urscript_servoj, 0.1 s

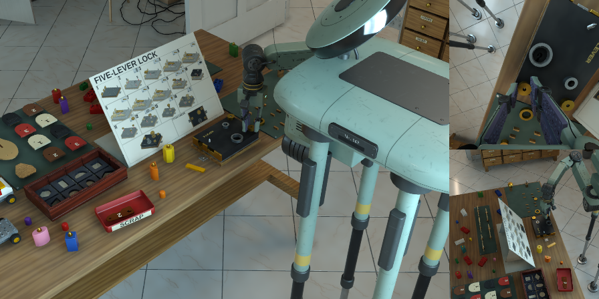R joints 90 108 -75 138 -67 87 -64, 518 -88 867, 0 -1 -100, 92 40 0, 23. Torso joints 581. Base. Camera -487 1015 1960, 56 -54 -63, -70 -71 0
servoj([1.5721, 1.8817, -1.3025, 2.4047, -1.1693, 1.5184, -1.1187])
rq_move(207)
set_torso([0.581])
set_base([0.000, 0.000, 0.0000])

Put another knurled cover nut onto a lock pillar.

servoj([1.5778, 1.8905, -1.3081, 2.4069, -1.1679, 1.4992, -0.6517])
rq_move(226)
set_base([0.000, 0.000, -0.0003])
